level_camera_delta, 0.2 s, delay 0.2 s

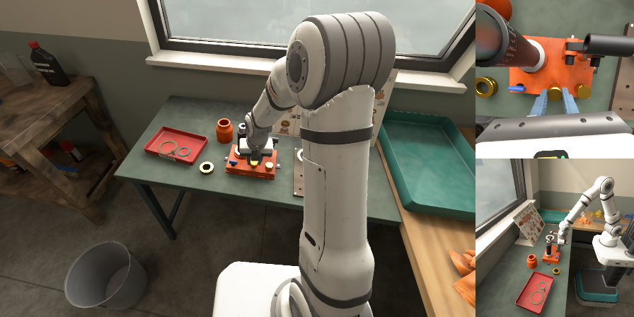R 63 620 523, 1 99 17, 100 0 -2, 29. Base. Camera 684, 0 75 66, 100 0 0

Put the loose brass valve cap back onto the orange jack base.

R500505503499500500488 B500500500
